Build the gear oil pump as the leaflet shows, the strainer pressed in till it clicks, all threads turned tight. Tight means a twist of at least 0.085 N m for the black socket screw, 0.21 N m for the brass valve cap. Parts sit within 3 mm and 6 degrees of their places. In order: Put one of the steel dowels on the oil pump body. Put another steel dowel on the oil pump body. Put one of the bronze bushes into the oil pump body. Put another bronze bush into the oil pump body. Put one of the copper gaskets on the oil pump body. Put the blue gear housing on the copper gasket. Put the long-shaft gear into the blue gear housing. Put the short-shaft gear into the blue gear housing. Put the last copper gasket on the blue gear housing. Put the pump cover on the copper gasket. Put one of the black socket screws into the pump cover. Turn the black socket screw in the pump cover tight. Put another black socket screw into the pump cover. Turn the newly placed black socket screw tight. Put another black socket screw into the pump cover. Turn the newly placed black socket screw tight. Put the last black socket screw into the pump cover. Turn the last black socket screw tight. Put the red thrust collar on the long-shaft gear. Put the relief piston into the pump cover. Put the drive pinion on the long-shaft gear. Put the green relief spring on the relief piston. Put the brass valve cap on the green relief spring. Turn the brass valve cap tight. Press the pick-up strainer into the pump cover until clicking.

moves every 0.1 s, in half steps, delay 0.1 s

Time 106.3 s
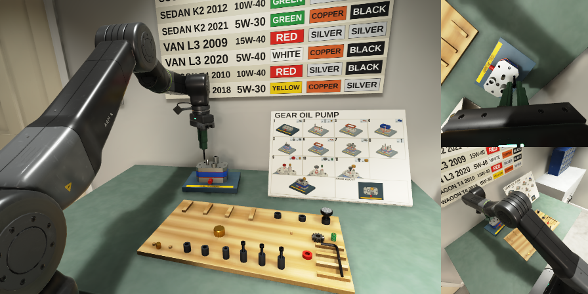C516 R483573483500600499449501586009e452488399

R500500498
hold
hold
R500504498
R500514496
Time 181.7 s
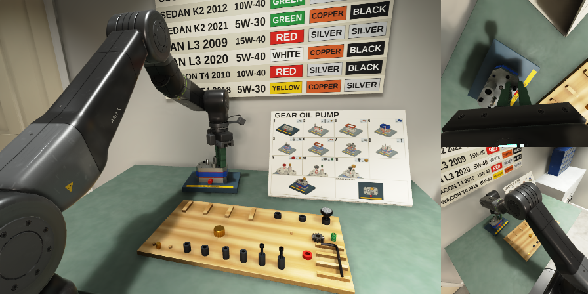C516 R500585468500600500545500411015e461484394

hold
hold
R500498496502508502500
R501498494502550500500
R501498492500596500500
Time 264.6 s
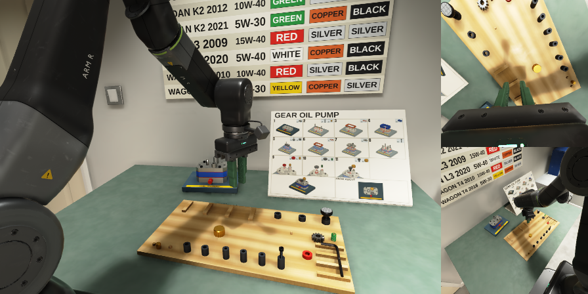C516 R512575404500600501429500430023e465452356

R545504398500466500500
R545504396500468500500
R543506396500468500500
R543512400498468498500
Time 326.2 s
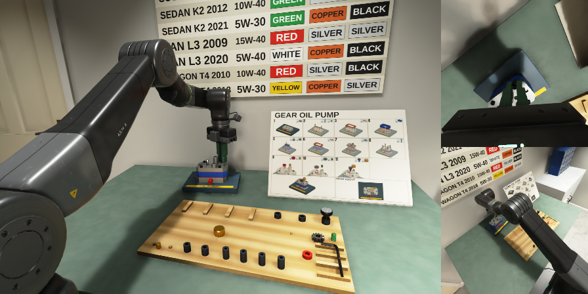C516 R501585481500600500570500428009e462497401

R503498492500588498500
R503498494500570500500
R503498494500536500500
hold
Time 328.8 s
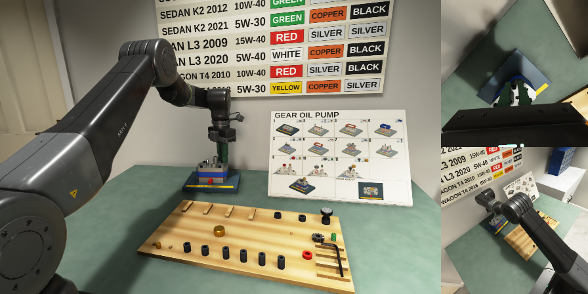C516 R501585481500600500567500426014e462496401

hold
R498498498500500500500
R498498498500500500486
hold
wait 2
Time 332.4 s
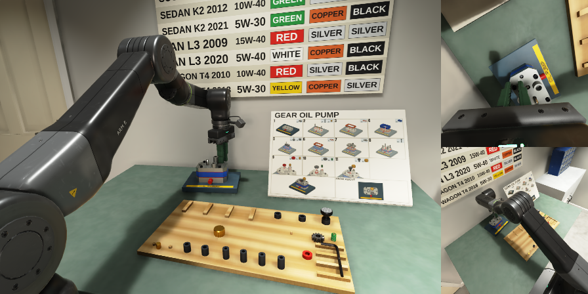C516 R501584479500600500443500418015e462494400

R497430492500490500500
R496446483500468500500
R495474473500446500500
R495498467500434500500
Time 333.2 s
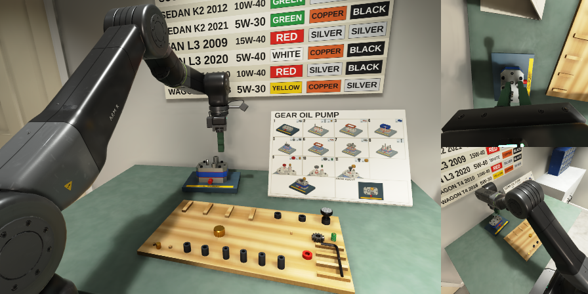C516 R500572471500600500502500400015e461482393

R498550484500470500500
R499546492
R498532496
R498516498500500500500
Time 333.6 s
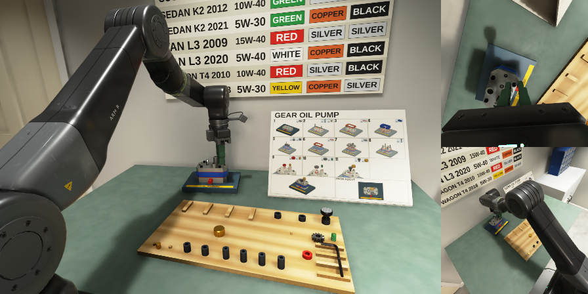C516 R500583467500600500528500404015e461483393

hold
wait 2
R500498498500500500485
hold
hold
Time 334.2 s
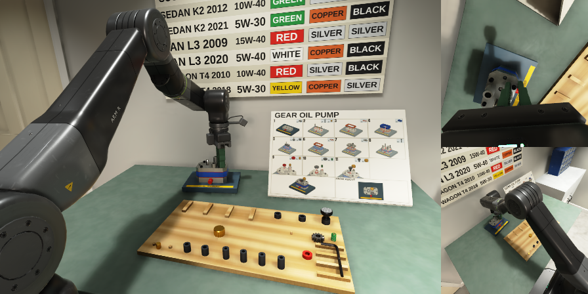C516 R500585467500600500528500404015e461484394

R498498498
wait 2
R498502496
R498510496
R498512496500522500500
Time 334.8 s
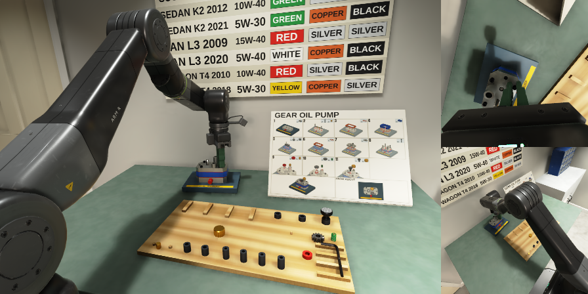C516 R500585468500600500528500404008e461484394

R499514494500560500500
R499514494498586500500
R499512494498596500500
R497512494500598500500
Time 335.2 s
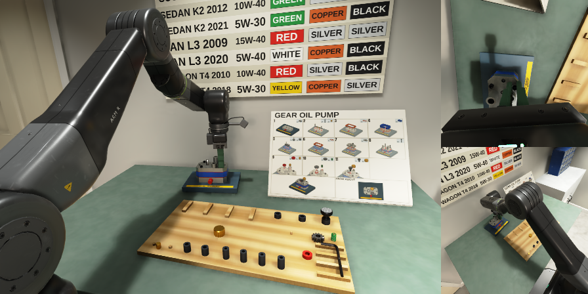C516 R500585467500600500492500400009e461484394

R496512496500598500500
R496512496500596500500
R496512496500596500500
R496510498500576500500
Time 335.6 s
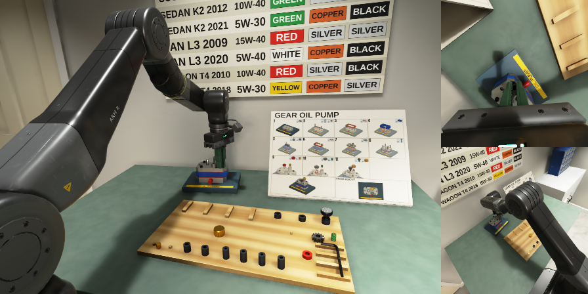C516 R499585466500600500429500430008e461483394

R498502498500540500500
R500498498
hold
hold
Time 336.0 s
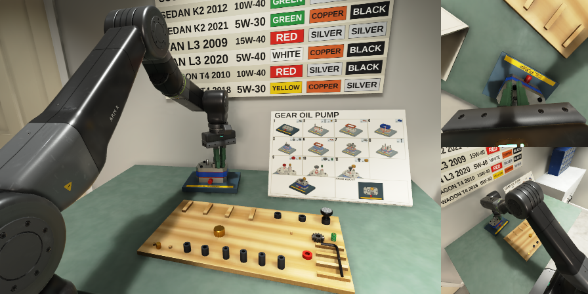C516 R499585466500600500409500458008e461483393

R500498500500502500510
R500498500500500500506
hold
hold
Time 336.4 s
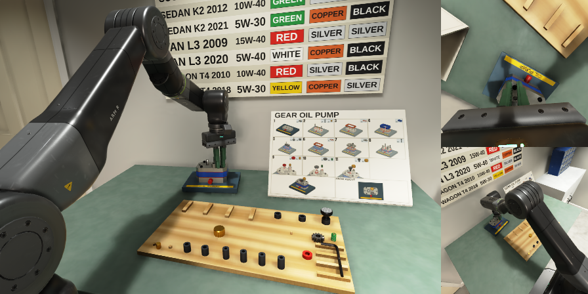C516 R499585466500600500409500458018e461483393

hold
hold
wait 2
R498476498
R498456498500496500500
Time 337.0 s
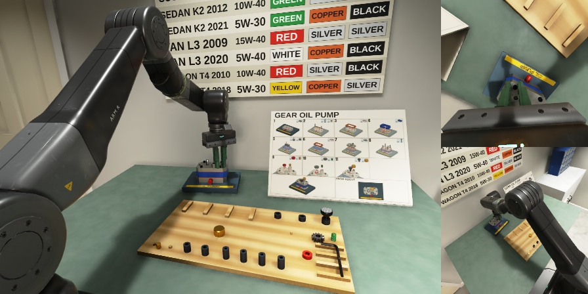C516 R499585466500600500409500458014e461483393

R494448503500476500500
R489456511500454500500
R484474514500440500500
R484490514500432500500
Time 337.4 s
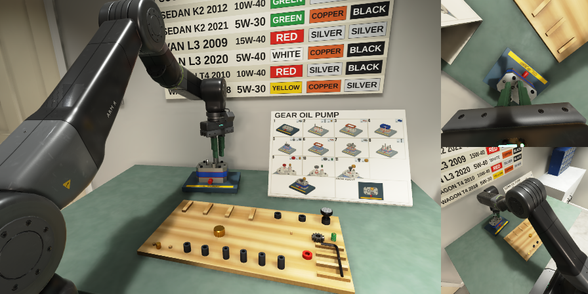C516 R497575468500600500421500438014e460479391

R484498514500428500500
R482500516500428500500
R482500516500428500500
R482500516500426500500
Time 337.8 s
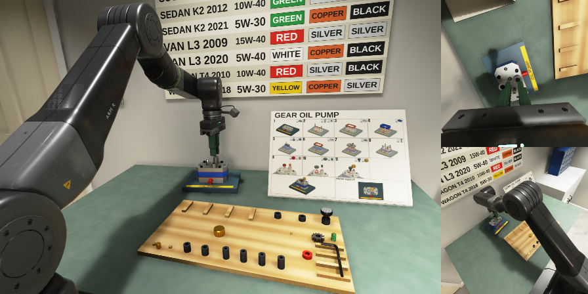C516 R494575472500600500464500407014e458481393

R484500516502426500500
R482502516502428500500
R482500516500428500500
R482500516500428500500
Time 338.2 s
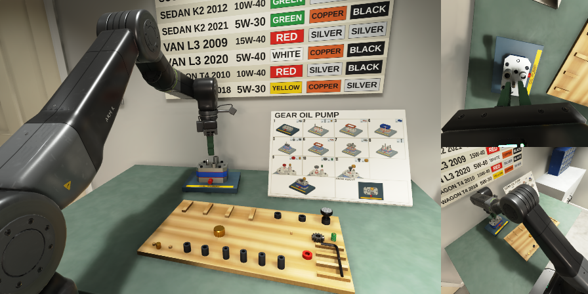C516 R490575476500600500518500402014e456483395

R484500514500428500500
R484500514500428500500
R482504516500428500500
R482508516500428500500
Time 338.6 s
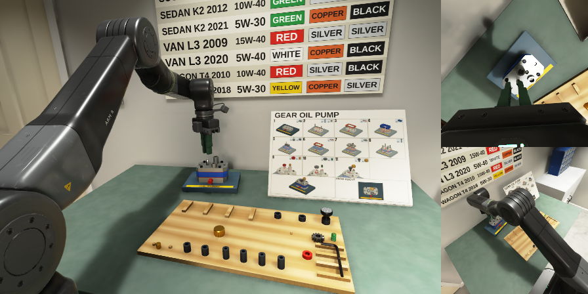C516 R487576479500600500566500425014e454486398

R485522512500436500500
R489536511500448500500
R493540505500470500500
R498532500
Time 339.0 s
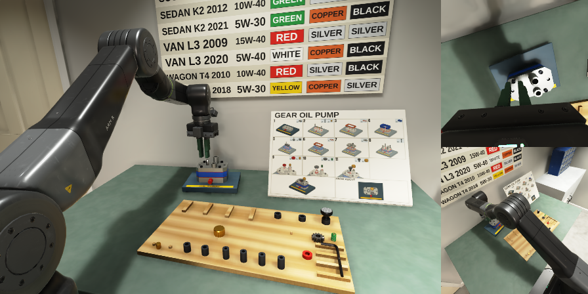C516 R484582483500600499592500460014e453491401

R500516498502498500500
hold
hold
R500498498500502500486
hold
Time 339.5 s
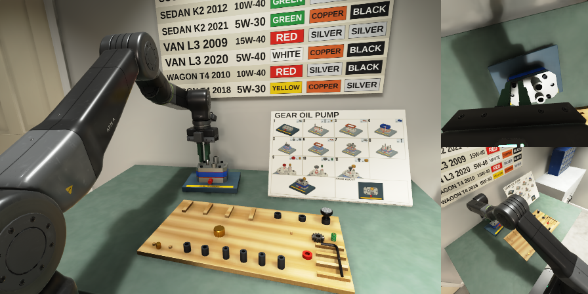C516 R484585483500600500593500462014e453493402

R498498498500500500500
hold
R500498496500506500500
R500500496500540500500
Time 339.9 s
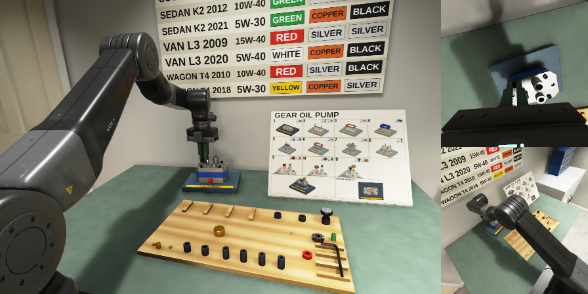C516 R483585483500600500593500462008e453493402

R502500496500568500500
R502500496500552500500
R502500498500522500500
hold
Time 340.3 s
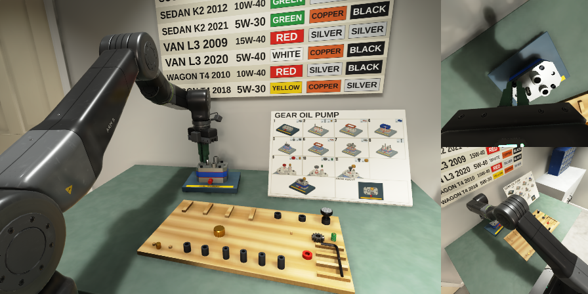C516 R483585483500600500575500434008e453493402

hold
R502508498
R502514498500508500500
R502516498500546500500
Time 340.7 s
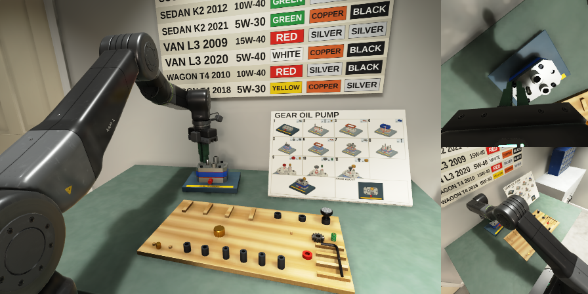C516 R483585483500600500573500432008e453493402

R502516498500588500500
R502514496500608500500
R500514496500612500500
R498514496498610502500
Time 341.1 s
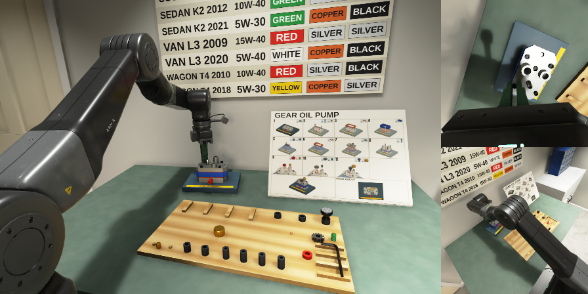C516 R484585483500600501518501402008e453493402

R498514498498612502500
R498514498500614500500
R500514498500606500500
R500508498500566500500
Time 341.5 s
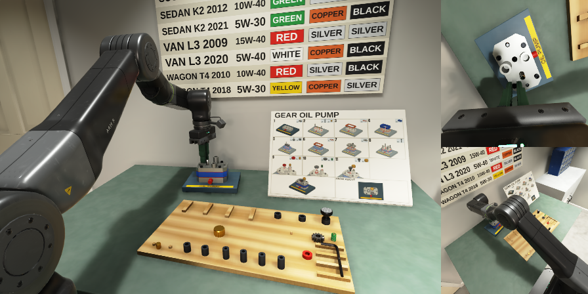C516 R484585483500600500441500419009e453493402

R500500500
R500500500500504500500
hold
hold
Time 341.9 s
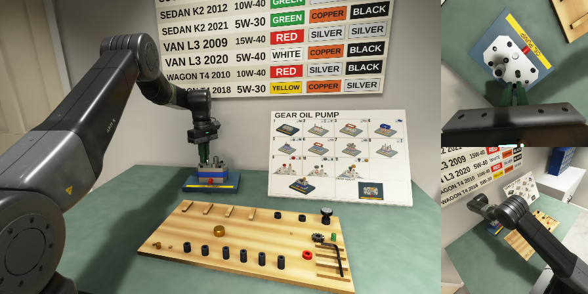C516 R484585483499600500426499433008e453493402

R500500500500500498510
R500500500500500498506
hold
R500500500502498500500
hold
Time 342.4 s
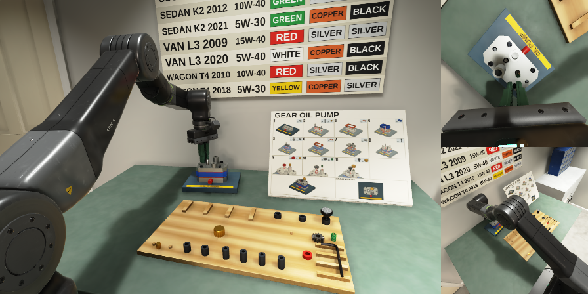C516 R484585483500600499426500433008e453493402

hold
R500500498
hold
hold
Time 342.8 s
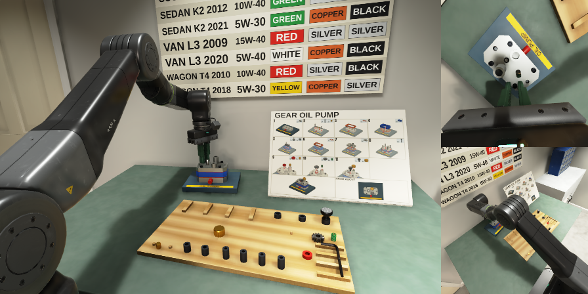C516 R484585483500600500426500433014e453493402

hold
R500474498500500500518
R503450492
R515438469500496500500
R530446443500492500500
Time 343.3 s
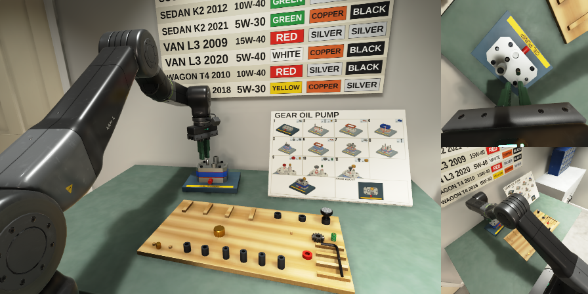C516 R484580482500600500426500432014e453490400

R543468420500490500500
R548496405500488500500
R553512401500488500500
R553514401500488500500
